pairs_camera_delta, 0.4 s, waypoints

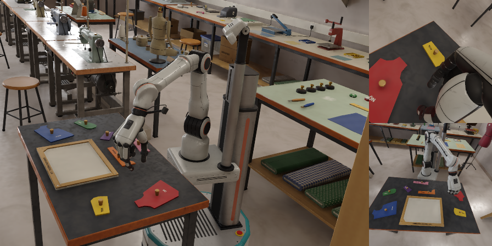R -193 160 1592, 14 88 46, -66 43 -62, 26, tips 21 33 177, 22 100 178, 9 62 106, -14 57 94, -31 56 85. Base. Camera 1711, 8 -91 -40

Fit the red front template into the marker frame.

position x=+49 y=+32 z=-37 rotation rx=-9.5 ry=-17.5 rz=-17.1 grip=+1 thumb thumb_x=+0 thumb_y=+0 thumb_z=+0 index index_x=+0 index_y=+0 index_z=+0 middle middle_x=+0 middle_y=+0 middle_z=+0 ring ring_x=+0 ring_y=+0 ring_z=+0 little little_x=+0 little_y=+0 little_z=+0 | base forward=+0 left=+0 turn_left=+0.0
